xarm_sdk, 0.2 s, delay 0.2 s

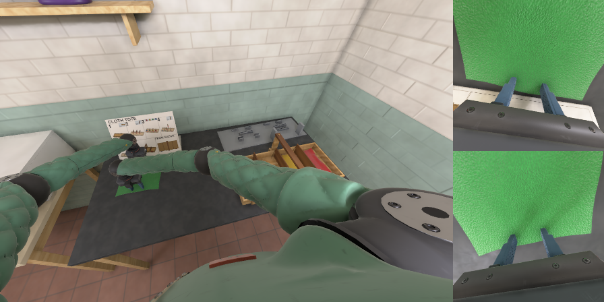R 749 336 16, 0 0 -100, -15 -99 0, 50. L 956 305 15, 3 -1 -100, 15 99 -1, 50. Base. Head -20 48. Camera 143 -20 864, 62 -23 -75, -34 -94 1
right.set_servo_cartesian([749.1, 335.9, 15.8, -179.9, 0.0, -8.5])
right.set_gripper_position(384)
left.set_servo_cartesian([956.3, 305.2, 15.2, -179.7, 2.0, 171.4])
left.set_gripper_position(384)
base.move(0.0, 0.0, 0.0)
head.move(-20.1, 48.0)

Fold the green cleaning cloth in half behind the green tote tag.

right.set_servo_cartesian([748.7, 335.8, 11.2, -179.9, 0.0, -8.5])
right.set_gripper_position(345)
left.set_servo_cartesian([956.5, 304.5, 10.6, -180.1, 2.0, 171.4])
left.set_gripper_position(346)
base.move(0.0, 0.1, 0.0)
